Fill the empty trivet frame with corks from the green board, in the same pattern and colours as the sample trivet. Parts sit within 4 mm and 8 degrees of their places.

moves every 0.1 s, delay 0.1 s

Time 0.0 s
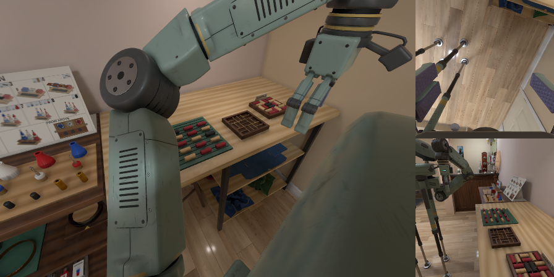C540 R552546322500600500573500568120e473528314

hold
B500498500
B501493500
B502487500
B503480500
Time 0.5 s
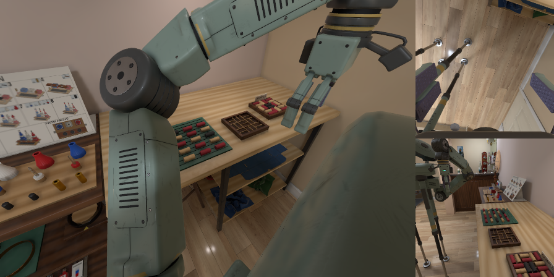C540 R552546322500600500573500568120e473528314

B504474500
B504468500
B505465500
B505462500
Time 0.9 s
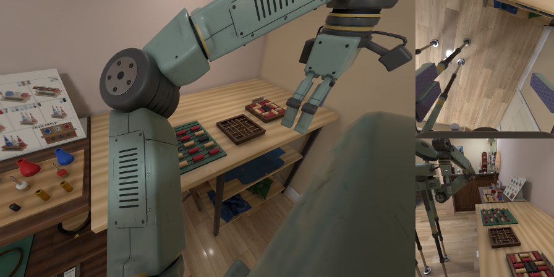C540 R552547322500600500573500568120e473528314

B506459500
B506459500
B506459500
B506460500
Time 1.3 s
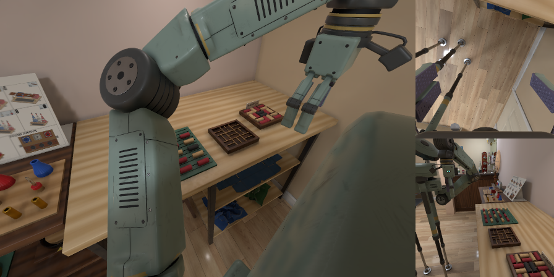C540 R552546322500600500573500568120e473528314

B505463500
B505466500
B504471500
B503476500
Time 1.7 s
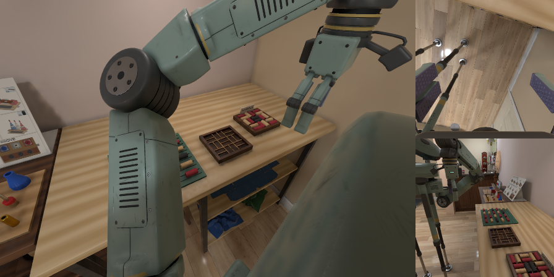C540 R552546322500600500573500568120e473528314

B502484500
B502490500
hold
hold
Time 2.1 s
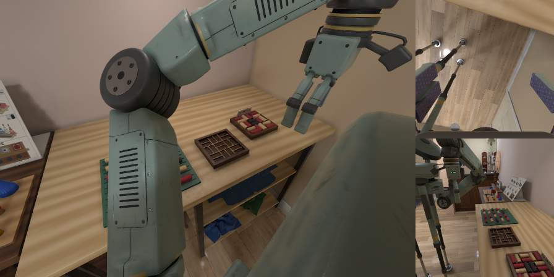C540 R552547322500600500573500568120e473528314

hold
hold
hold
hold
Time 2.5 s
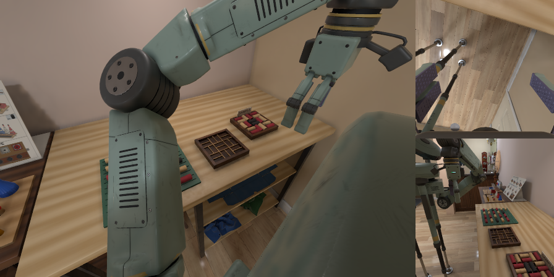C540 R552547322500600500573500568120e473528314

hold
R494502501500500500460
R486505503500501500460
R473509507500502500460
R462513509500503500460e464513498
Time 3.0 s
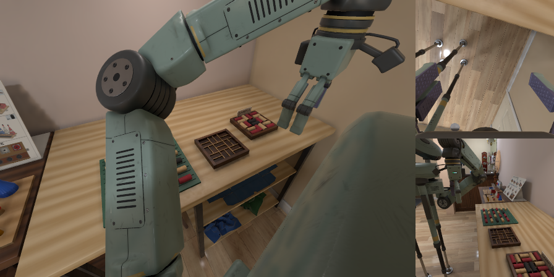C540 R548548323500600500574500568112e467531314

R453518511500504500460e455517495
R449522512499504500460e453520493
R448524513499504501464e453523491
R448526512500504501500e452517482
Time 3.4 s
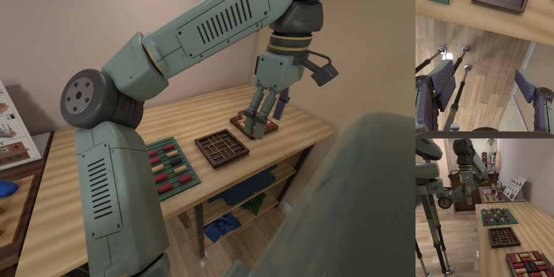C540 R528556328501600500577499564076e447539312

R450528511500505501500e454513476
R450531511500505501500e455509469
R453533511500504500500e460509469
R454535511500504500500e463510468
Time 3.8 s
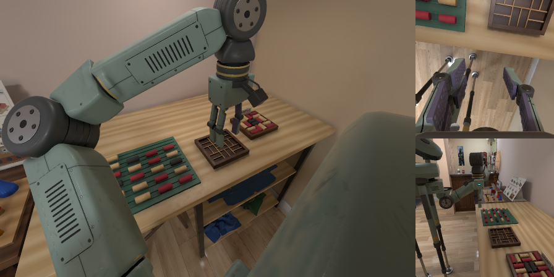C540 R507569333500600500581500558054e428544300

R457537511500504500500e469517474
R458539510500504501500e472514472
R460542509500504501500e475516474
R463542508500504500500e478520478
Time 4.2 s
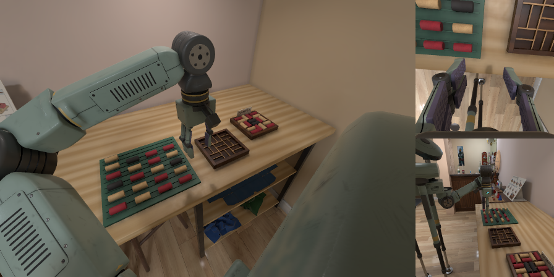C540 R489585337500600500585500553054e415551288

R470539507500504500500e483512479
R477532506500503500500e489504483
R485523503
R491514502500501500500
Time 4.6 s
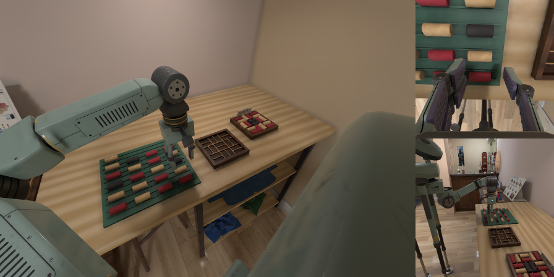C540 R477601340500600499587500549054e409556281

R496507501
hold
hold
hold
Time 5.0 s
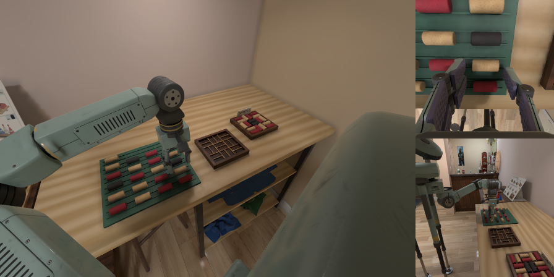C540 R475604341501600500588500548054e409557281

R501506500501500501500
R501512501
R501513500500501500500
R501509500500501500496
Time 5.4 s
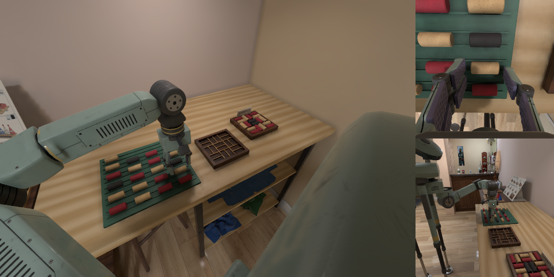C540 R476607341500600500588500548054e409558281

R500505500500500500500
R500503500500500500488
hold
R500501500
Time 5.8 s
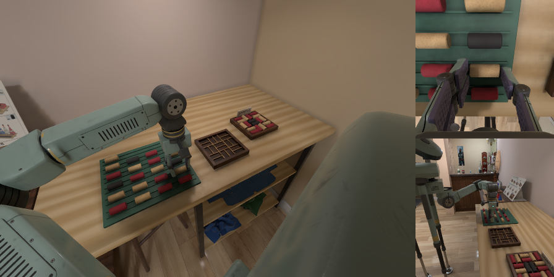C540 R476609341500600500588500547044e409559281

hold
R500499500
R500494500500500500495
R501487501500499500500
R504482504500496500500
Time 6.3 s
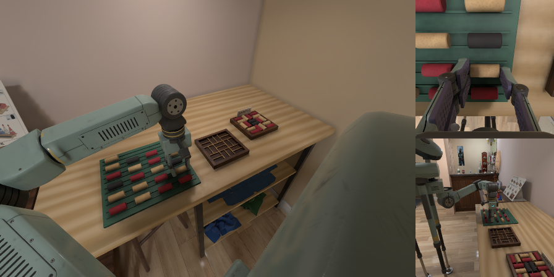C540 R476607341500600500588500547044e409558281

R510481507500491500500
R519483515500483500500
R529486522500475500500
R535492527500470500500
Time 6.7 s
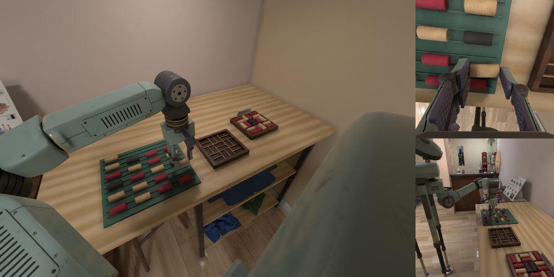C540 R482600345500600500578500563043e416551289

R539497530501466500500
R540499531501464500500e533497537
R540500531501464500500e534502536
R540501531501464499500
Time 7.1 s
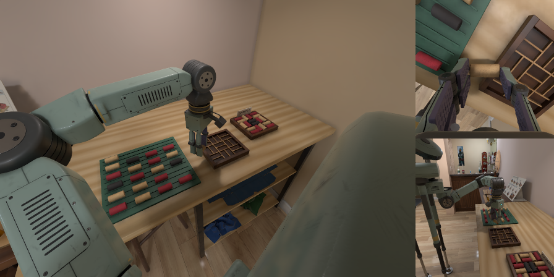C540 R498598358499600499538501593043e430547304

R540500531501464500500
R540500531501464500500e539506530
R539501530502466500500e539510528
R534505527501469500500
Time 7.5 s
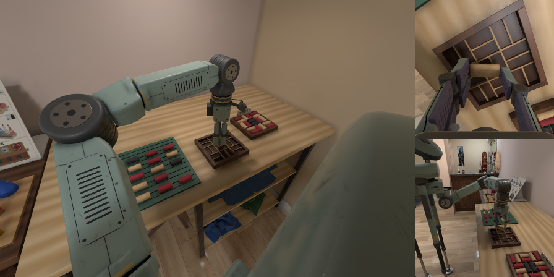C540 R515598371500600499486501599043e448548316

R528506522501474500500
R519506515501483500500
R511505509501490500500
R505504504501495499500
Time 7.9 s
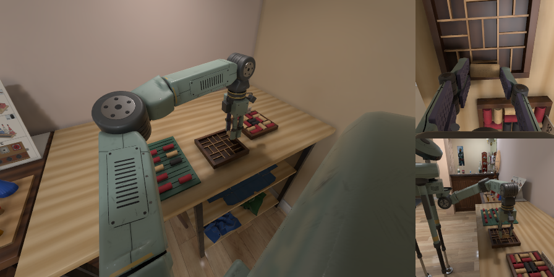C540 R526600379499600500455500589043e458548321

hold
hold
hold
R501508500
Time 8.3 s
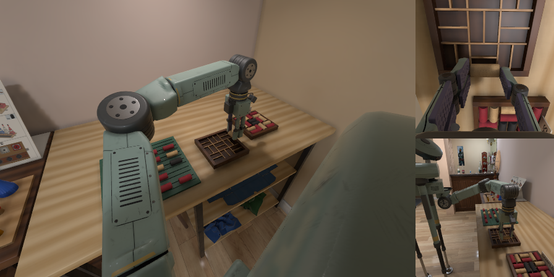C540 R527601379500600500452500588043e458549321

R502516500
R501517500
R500514500
R500509500
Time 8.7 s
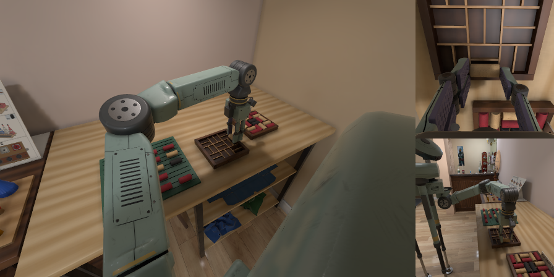C540 R528606379500600500452500588044e458551322

R500506500500500500510
R500502500500500500505
hold
hold
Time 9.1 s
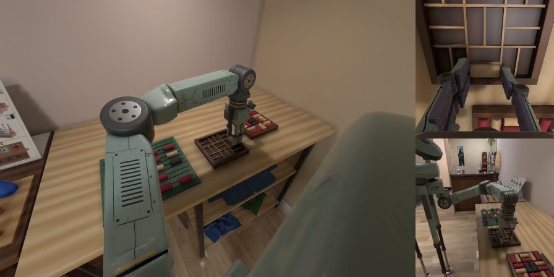C540 R528608379500600500452500588049e458552322

R500499500500501500505
R500493500
R499486499
R496481495500503500500
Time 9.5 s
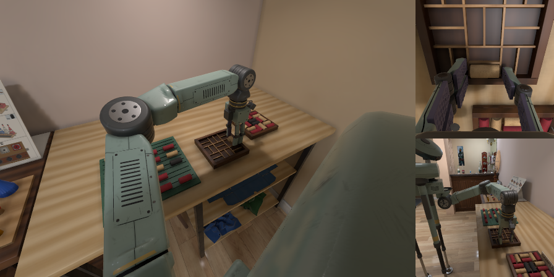C540 R528606379500600500453500588054e458551322

R491482491500509500500
R483486482500517500500
R475492473499525500500
R468496466499531500500
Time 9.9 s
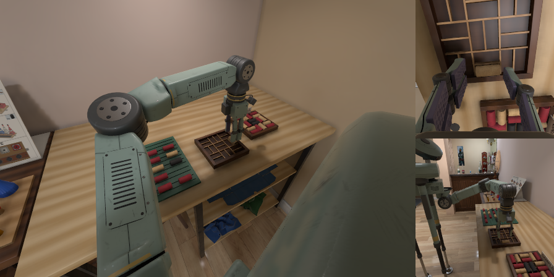C540 R522600373500600501469499595054e449548317

R465499464500534500500
R463500461500536500500
R463500461499536500500
R463500461498536501500
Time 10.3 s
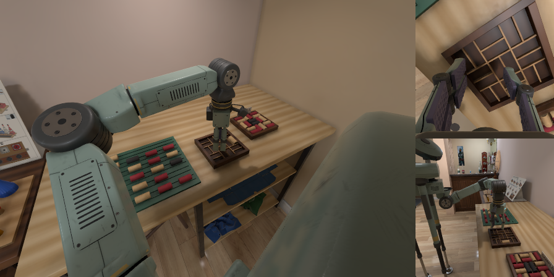C540 R507599358500600501519499598054e430551306

R464501462499536501500
R464504461499536500500
R463507462499536500500e467514463
R468509466498532501500e473505463
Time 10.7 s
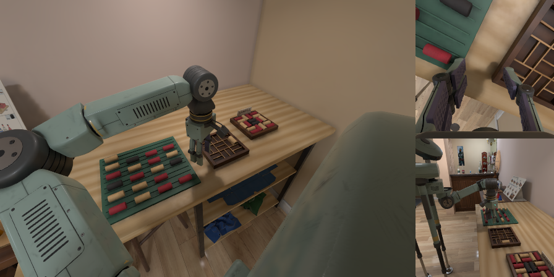C540 R492600342500600501566499575054e415557291

R475509473498525501500e480505470
R482508481499518500500e486505477
R489505489499511500500e491501484
R495503495e497498493
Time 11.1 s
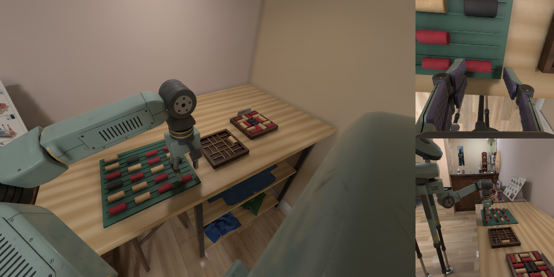C540 R482604332500600501587499549054e408559281

R499501498
R500500500500500500500
hold
R500501500
R500506500
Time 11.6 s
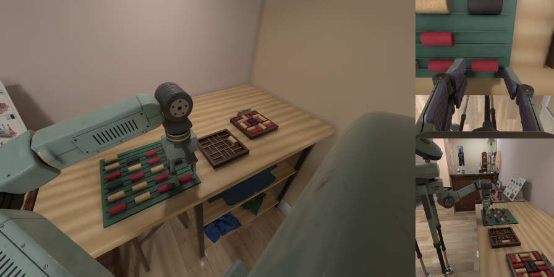C540 R481604331500600500588500547054e408558280

R500510500
R500511500
R500509500500501500496
R500506500
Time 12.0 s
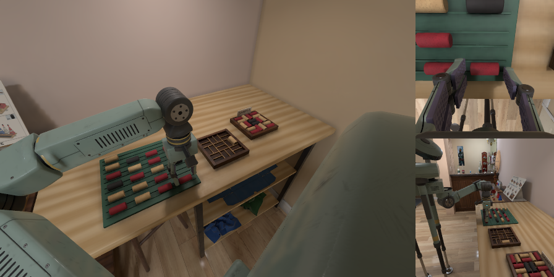C540 R481608331500600500588500547054e408560280

R500503500500500500487
hold
hold
hold
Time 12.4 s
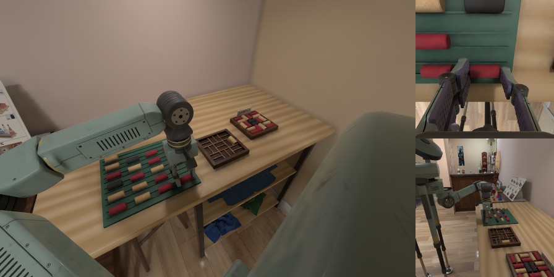C540 R481609331500600500588500547044e407561280

R500499500
R500494500500500500495
R500487501500499500500
R503482504500496500500
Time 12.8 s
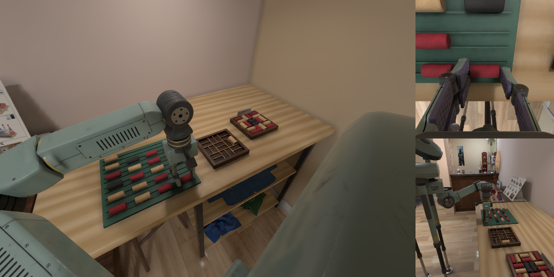C540 R481607331500600500588500547044e408559280

R508481508500492500500
R516486517500483500500
R523490525500475500500
R528495532500469500500
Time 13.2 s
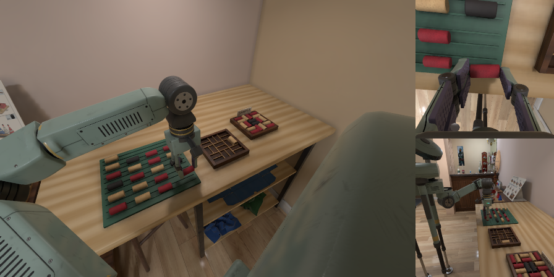C540 R486600336500600500578500563043e414552287

R531498535500466500500
R532500536501465500500e531492534
R533500537501463500500e532500536
R533500537501463500500e533499533
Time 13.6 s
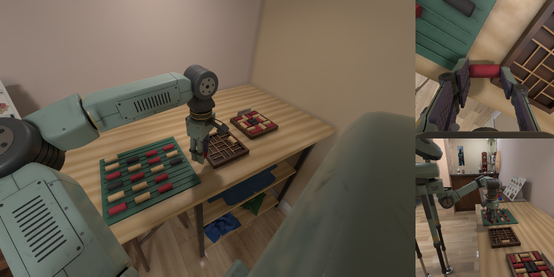C540 R499599351499600499539501592043e428548302

R532501536501464500500
R533500537502464500500e536501528
R533501536502465500500e536509528
R528504531501469500500
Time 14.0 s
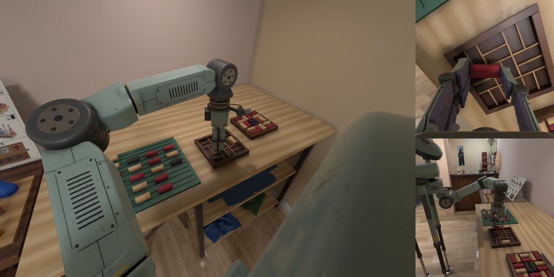C540 R513599366500600499487501599043e443548314

R522506525501474500500
R515506517501482500500
R509506511501490500500
R504504506501495499500
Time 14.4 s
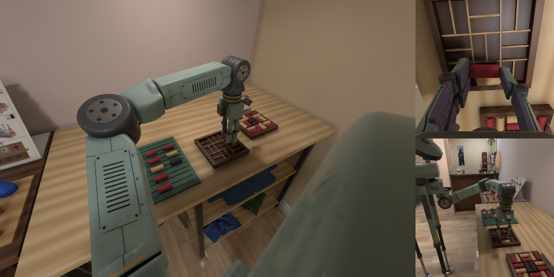C540 R522601375499600499455500589043e453549319

hold
R500500500500500500500
hold
hold
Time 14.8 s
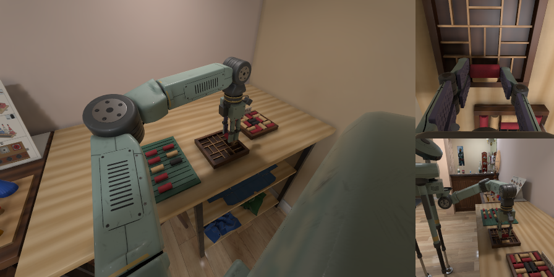C540 R523602376500600500453500588043e453549319

R499506499
R499512499
R500514500
R500512500
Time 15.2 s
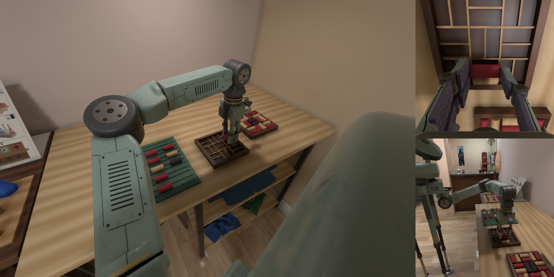C540 R522605376500600500453500588043e452551320

R500508500
R500505500500500500510
R500502500500500500505
hold
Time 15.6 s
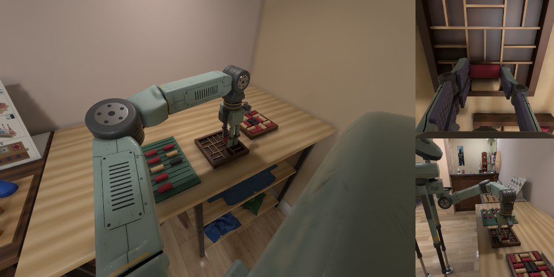C540 R522608376500600500453500588045e452552320

R500500500
R500499500500500500506
R500493500
R499486500500501500500
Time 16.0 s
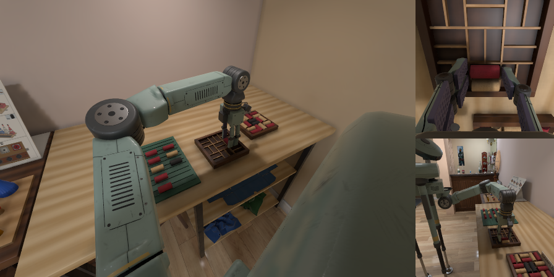C540 R522608376500600500453500588053e452551320

R495482499500504500500
R488482499500508500500
R476487498500517500500
R465492497500525500500
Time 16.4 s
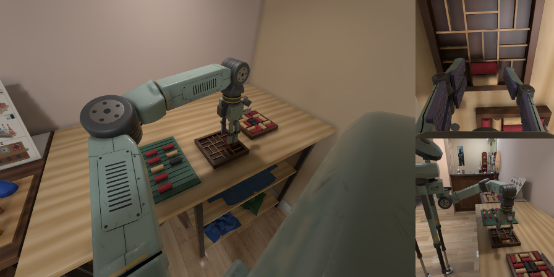C540 R519600376500600500461500592055e449549317

R457497495500531500500
R453499494500534500500
R451500495499535500500
R451500495499536500500
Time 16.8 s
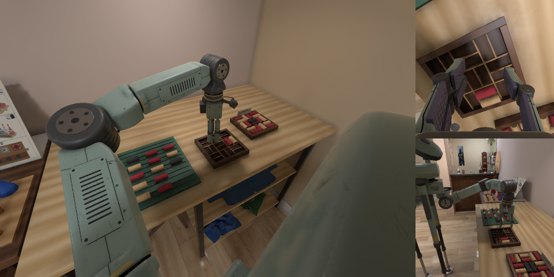C540 R500599374500600501506499600055e435552310

R450500495500537500500
R451501495500536501500
R451504495500536501500
R453507495500535500500
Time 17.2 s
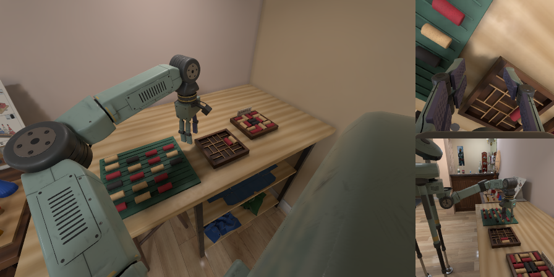C540 R479599372500600500557500582055e423557301

R458508495499530500500e482501479
R465508496499525501500e487495482
R476507497500518501500e491498488
R487505499500510500500
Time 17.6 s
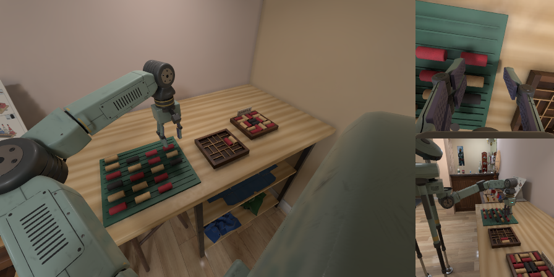C540 R462603370500600500585500552055e416558294

R494503500500505500500
hold
hold
R500500500
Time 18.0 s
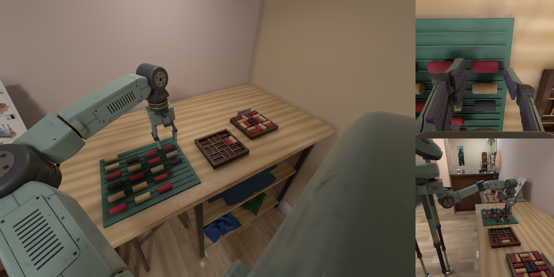C540 R460604370500600500589500546055e416559293

R500501500
R500505499500499501500
R501510498
R501511498
R500509500500500500496
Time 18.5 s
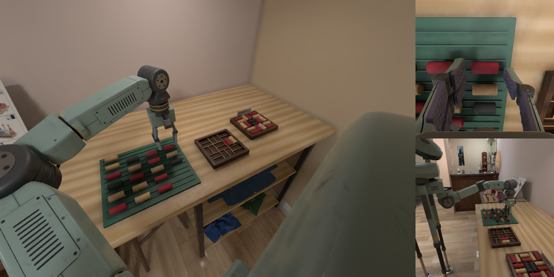C540 R460607370499600500588501547055e415560293

R500506500
R500504500500500500486
hold
hold
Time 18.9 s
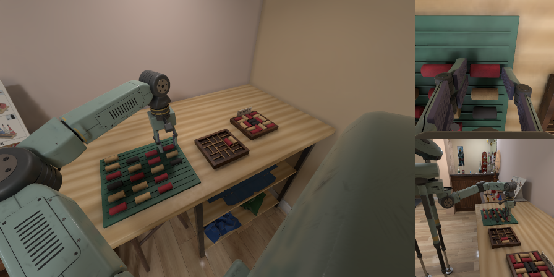C540 R460609370499600500588501547044e415561293

hold
R500499500
R500493500500500500495
R501486500500499500500
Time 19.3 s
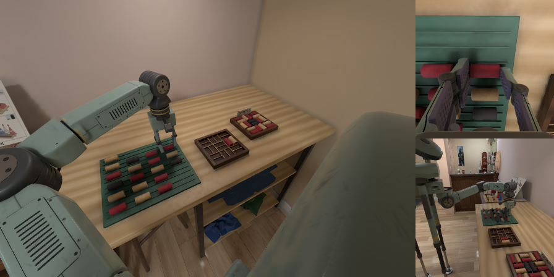C540 R460609370499600500588501547044e415561293

R505482500500496500500
R510482500500491500500
R517485500500483500500
R525490499500475500500
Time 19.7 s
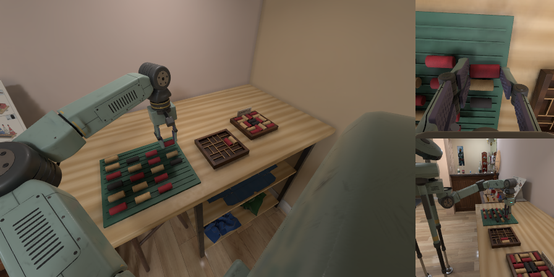C540 R463602370499600500583500556043e417556294

R532495499500470500500
R536498499500466500500
R537500499500464499500
R537500499500464499500
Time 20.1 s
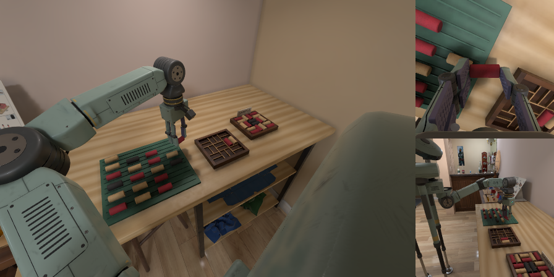C540 R477600369499600500550501587043e423551299

R536500498500464500500
R537500499501464500500
R537500499501464500500e517495513
R536501499500464499500e517502516
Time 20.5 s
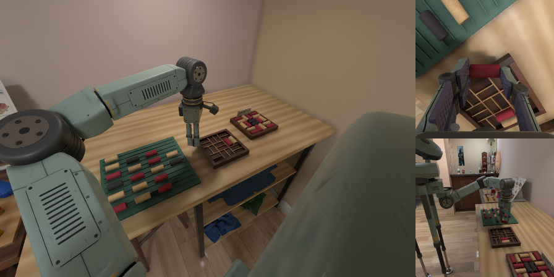C540 R492600368499600500499500600043e431547304

R530503499500469499500e515502514
R525505499500475500500
R517506499500483500500
R511505499500490500500
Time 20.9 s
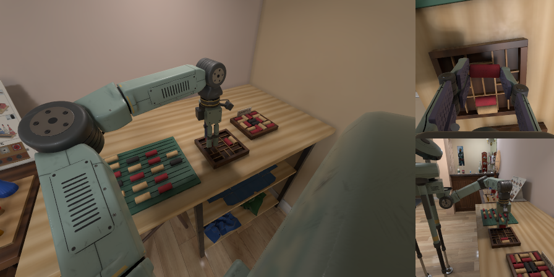C540 R505601368499600500458500591043e437547309

R505503500500495499500
hold
hold
hold
